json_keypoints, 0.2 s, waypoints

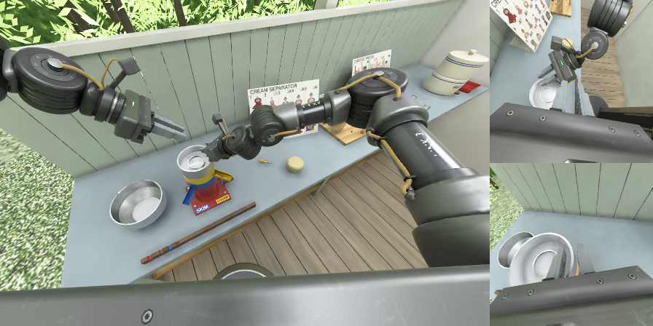R 550 120 1013, 50 65 -57, 79 -61 0, 22. L 443 147 1177, 22 -68 -70, -95 -32 1, 17. Base. Camera 126 -3 1448, 62 -3 -78, -4 -100 0
{"right": {"points": [489.7, 41.6, 1081.2, 533.3, 132.9, 1013.3, 566.8, 107.1, 1013.3]}, "left": {"points": [417.3, 227.9, 1261.5, 425.8, 140.8, 1177.3, 460.5, 152.4, 1176.9]}, "base": [0.0, 0.0, 0.000]}

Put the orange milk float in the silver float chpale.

{"right": {"points": [487.1, 39.2, 1093.3, 530.7, 130.5, 1025.4, 564.2, 104.7, 1025.4]}, "left": {"points": [417.2, 227.7, 1261.6, 425.8, 140.7, 1177.5, 460.5, 152.2, 1177.0]}}
